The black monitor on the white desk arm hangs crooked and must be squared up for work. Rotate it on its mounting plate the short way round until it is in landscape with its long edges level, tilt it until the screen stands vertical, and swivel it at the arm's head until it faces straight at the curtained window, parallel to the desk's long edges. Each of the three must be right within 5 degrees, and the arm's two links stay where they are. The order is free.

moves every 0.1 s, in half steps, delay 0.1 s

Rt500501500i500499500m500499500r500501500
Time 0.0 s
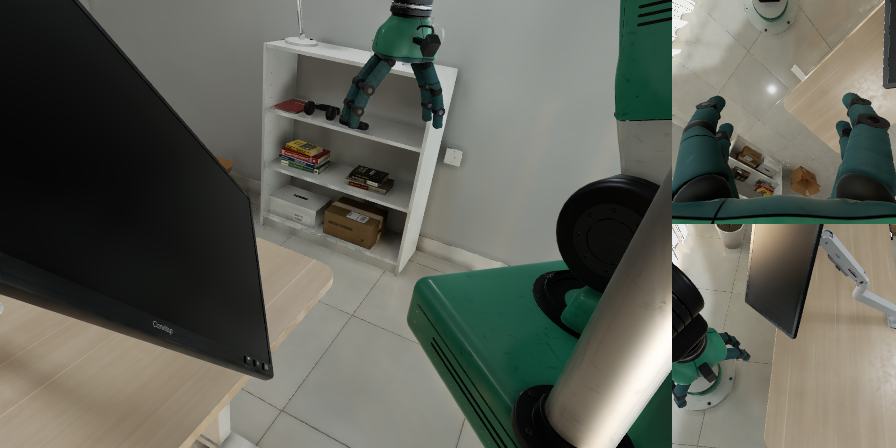C530 R530549426500600500405500469126t518426647i518574647m482574647r482426647e567453369

R499506496496502499500t500512500i500488500m500488500r500512500
R500516492492504500500
R502536481481510498500t500511499i500489499m500489499r500511499
R503554469471516496500t500507499i500490499m500490499r500510499
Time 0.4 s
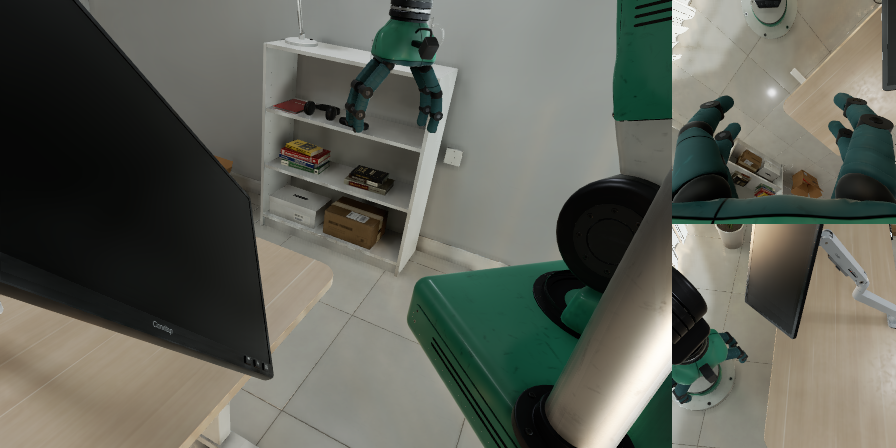C530 R530551425500600496404499471109t518437647i518563647m482563647r482437647e567454370

R503572456458522495500t500506500i500489500m500489500r500511500
R501580449450526495500t500505500i500488500m500488500r500512500
R500580443448530495500t500506500i500488500m500488500r500512500
R499576441447530493500t500507500i500488500m500488500r500512500
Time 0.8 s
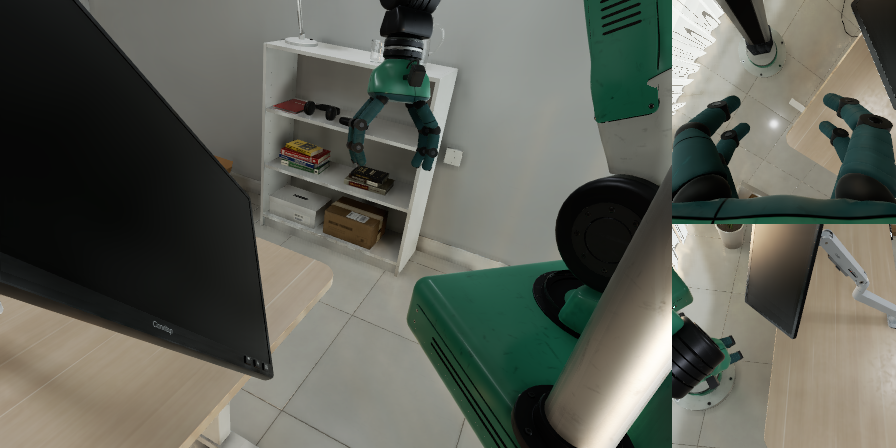C530 R531565415501594467401496487090t518445647i518550647m482550647r482450647e561459381

R497570441447530493500t500508500i500490500m500490500r500510500
R494564444445532494500t500509500i500495500m500495500r500505500
R488558447445532494500t500509500i500496500m500496500r500504500
R486554448447532493500t500509500
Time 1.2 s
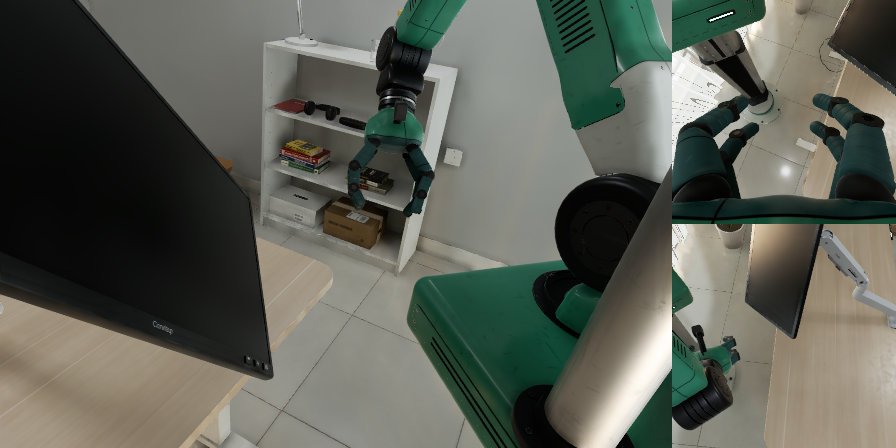C530 R529578402494576435400500510070t518454646i518540647m482540647r482460647e555470398

R481550453450532495500t500502500i500491499m500491499r500509499
R480550457450534495500t500511499i500479496m500479496r500521496
R475548462448534495500t500505499i500493499m500493499r500507499
R472546467450534495500t500501500i500506501m500506501r500493501
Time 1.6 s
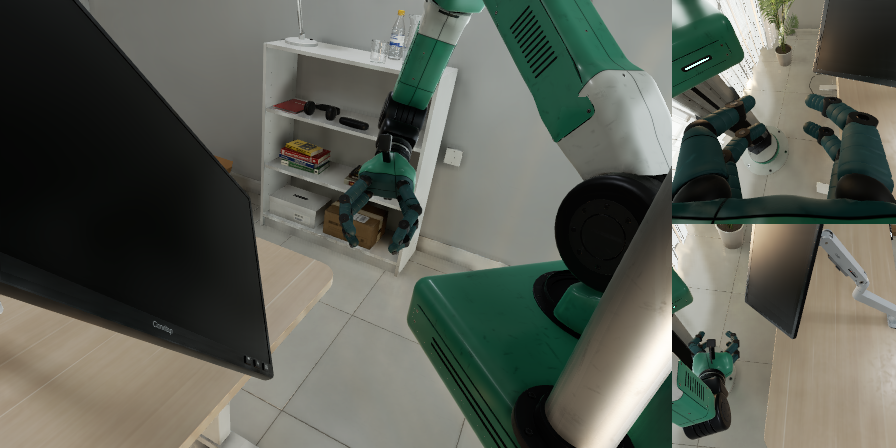C530 R525588392479549416405511530048t518464646i518527645m482527645r482473645e552486414

R468544468449534493500i500513502m500513502r500487502
R467544470449536493500
R465546473449536493500
R463546473449536493500
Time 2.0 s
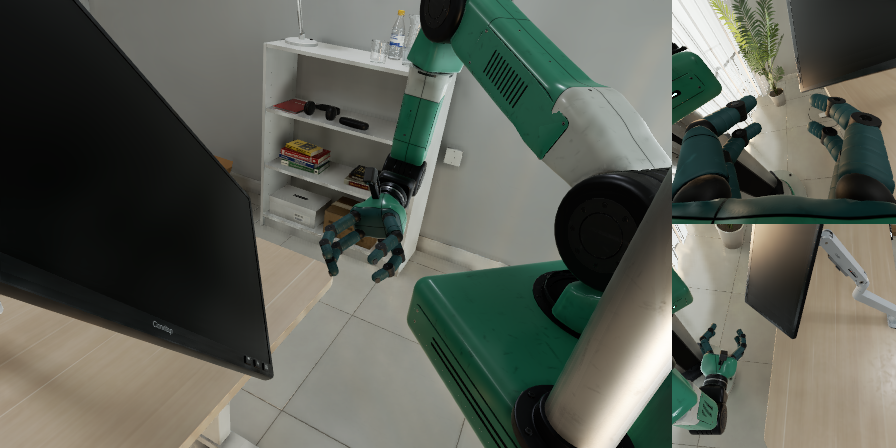C530 R518596386459519411415529545059t518462646i518537646m482537646r482463646e549507427

R461546470451534490500
R457548464450534488500
R458546458452530488500
R463542453456524487500
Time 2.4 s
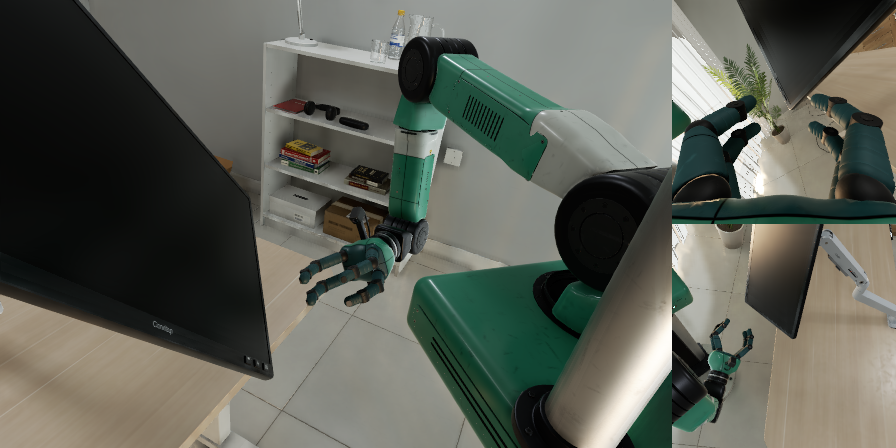C530 R509604380440493421429551549060t518462646i518538646m482538646r482462646e546531433

R470534455466518487500
R480522465477512491500
R490512482489506494500
R496504493
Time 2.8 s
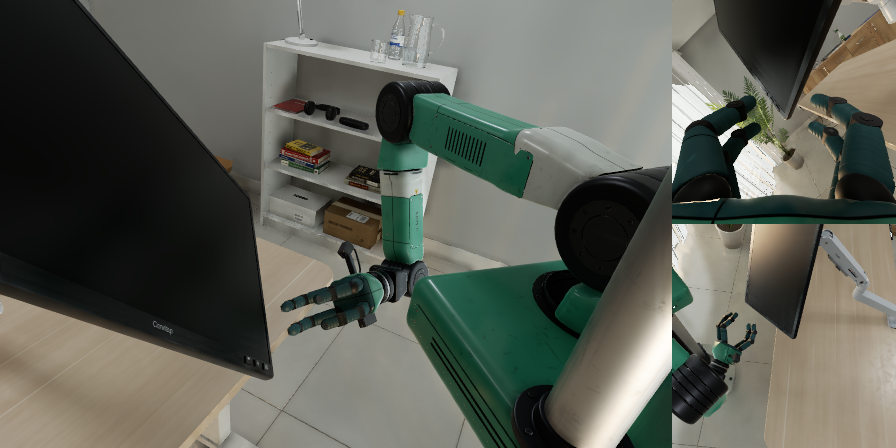C530 R503610372431481431439566543060t518462646i518538646m482538646r482462646e539548432

hold
R500500500500500500500
hold
R496500499t500505500i500495500m500495500r500505500
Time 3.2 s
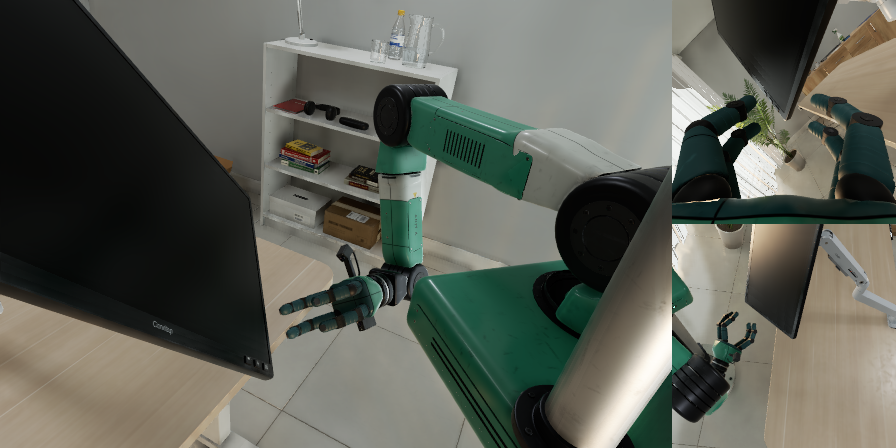C530 R503610372430481431439567543060t518462646i518538646m482538646r482462646e538549431

R478500493500500502500
R458500485t500505500
R444496478498500502500t500505500i500495500m500495500r500505500
R441490474t500505500i500495500m500495500r500505500
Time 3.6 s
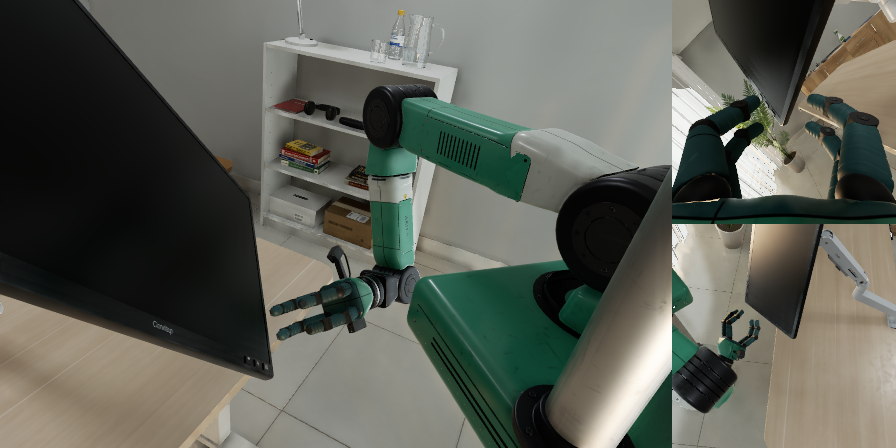C530 R497610370430480431439566543051t518467646i518533646m482533646r482467646e534549429

R449482472t500505500i500495500m500495500r500505500
R458476475500500502500t500505500i500495500m500495500r500505500
R471474478t500505500i500495500m500495500r500505500
R482478483t500505500i500495500m500495500r500505500
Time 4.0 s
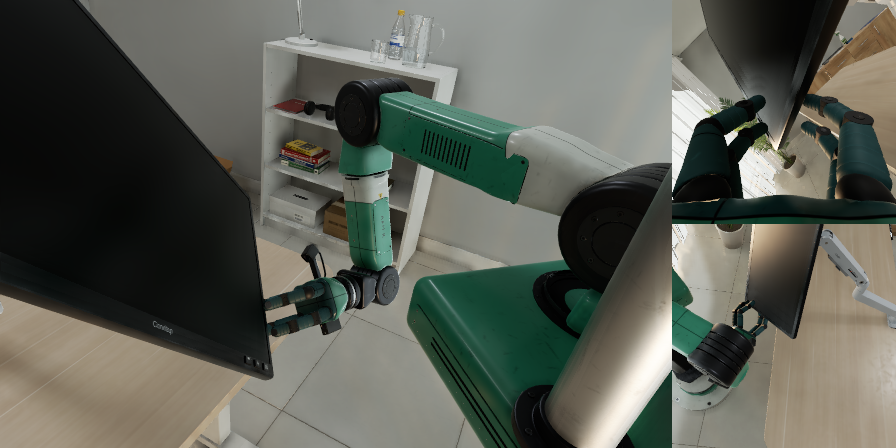C530 R487607365431479431438566542039t518473646i518528646m482528646r482472646e522546421

R494488491t500505500i500495500m500495500r500505500
Rt500505500i500495500m500495500r500505500
R500500500t500505500i500501500m500495500r500505500
Rt500505500i500501500m500495500r500505500
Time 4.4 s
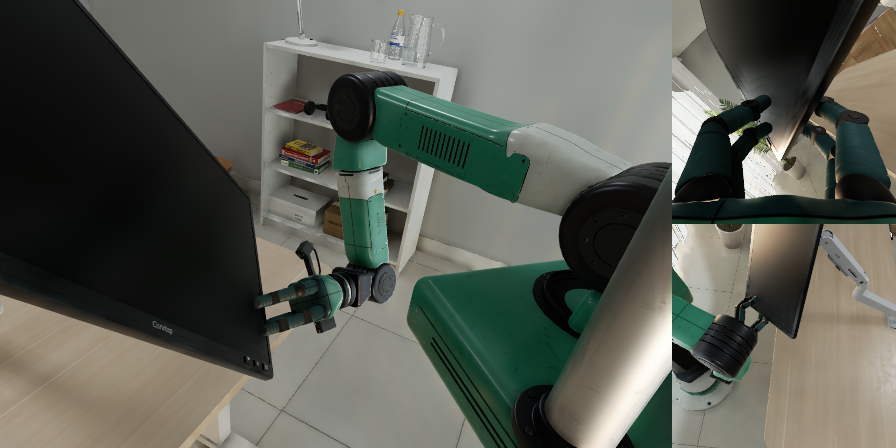C530 R486604363431479431438566543029t518479646i518525647m482522646r482478646e519543418

Rt500505500m500495500r500505500
Rt500499500i500499500m500495500r500505500
Rt500501500m500499500r500501500
Rt500505498i500492498m500493498r500505498
Rt500510496i500487496m500488495r500511495
Rt500512496i500484495m500484494r500515494
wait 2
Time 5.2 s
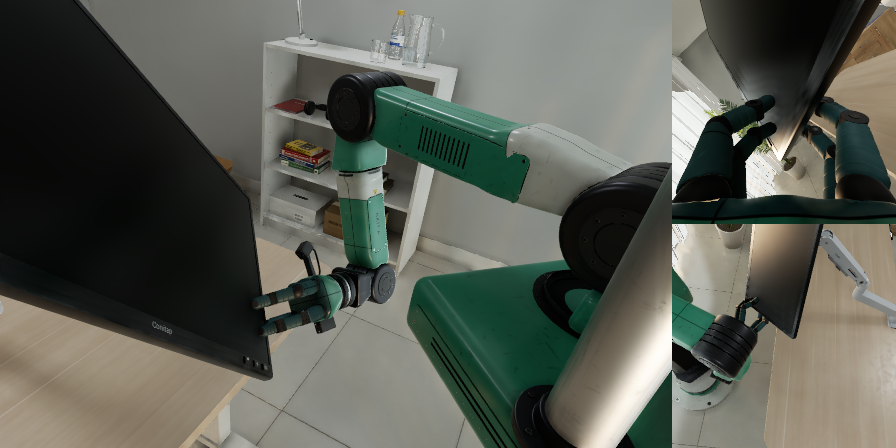C530 R486604363431479431438566542025t518484646i518524646m482519647r482483646e519544418

hold
R492506500499500504500t500509496m500484494
R482516500500500510500
R460532503500502520500
R440542505503502530500m500487495
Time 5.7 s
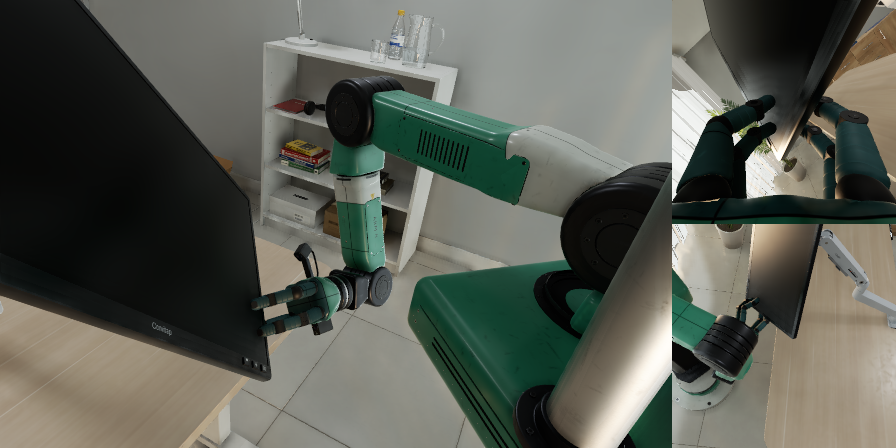C530 R485605363432476430435564541024t518483646i518523646m482517646r482482646e518546417

R430542516508500535500
R428532528514500536500
R431520542519500533500
R435510549523500530500
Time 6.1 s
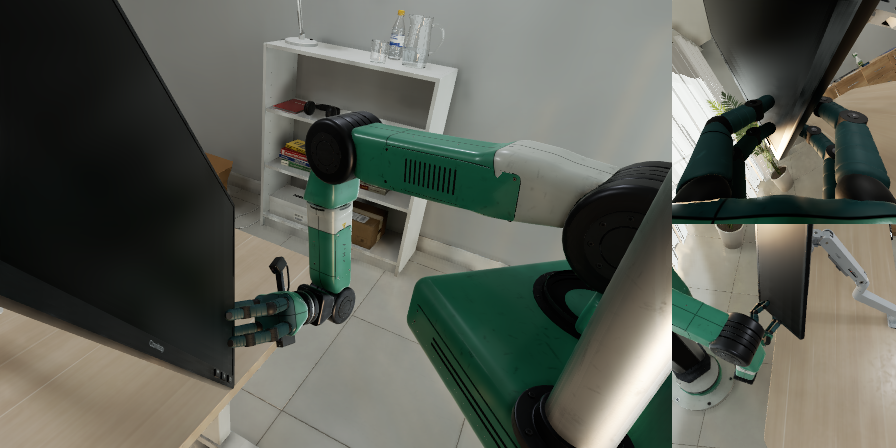C530 R473613366440465428422546542024t518483646i518523646m482517646r482481646e512559410

R445498557528502525500
R454488561531504522500
R466474567536504517500
R476464569537504510500
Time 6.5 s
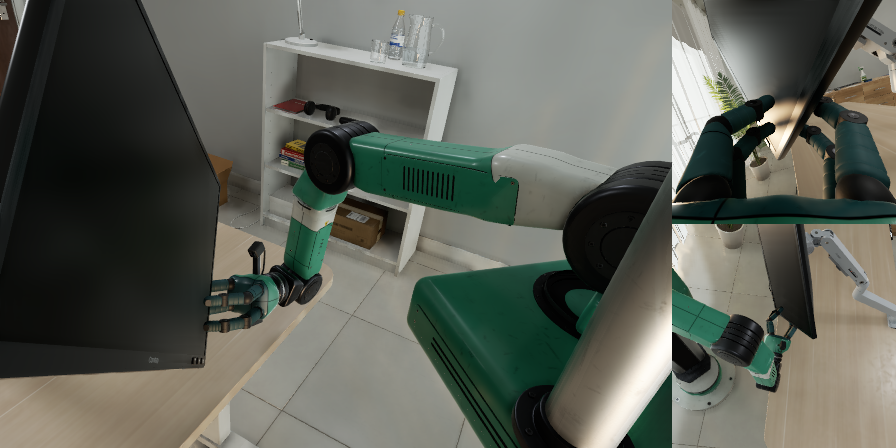C530 R463613376448468421415523547024t518483646i518523646m482517646r482481646e512561410

R486454569538506506500
R492448567540506504500
R499444560540508504500
R505440552538510504500
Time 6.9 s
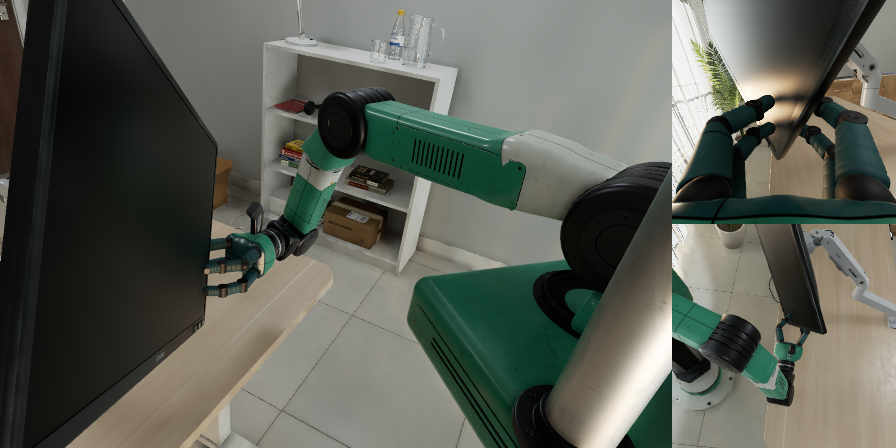C530 R461606389448487415414506551024t519483646i518523646m482517646r482481646e517547416

R517438541535514502500
R529436530535518502500t500509497m500485494
R539438518533520501500
R545440509531524501500
